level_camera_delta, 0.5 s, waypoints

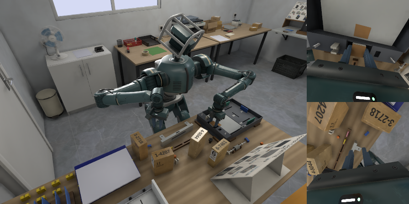R 10 685 676, 0 100 0, -94 0 33, 26. L 399 835 841, 1 100 1, 50 0 -87, 36. Base. Camera 1673, -1 61 79, 100 2 0

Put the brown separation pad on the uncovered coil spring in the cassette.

R500500500 L500507500500500500464 B500500500
